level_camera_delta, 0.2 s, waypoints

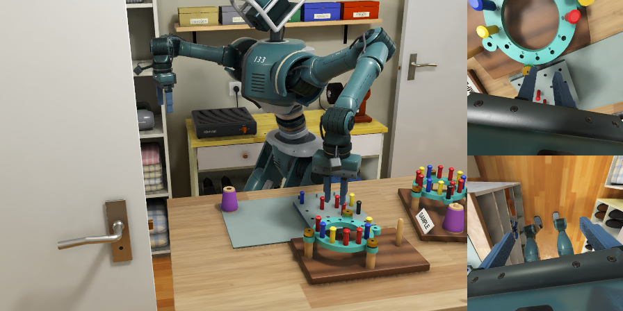R -258 433 1652, 0 100 0, -40 0 92, 110. L 245 539 1084, 2 100 4, -89 0 45, 28. Base. Camera 673, -1 36 93, 100 3 0

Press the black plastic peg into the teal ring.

R500500500 L583528609504501498500 B500500500
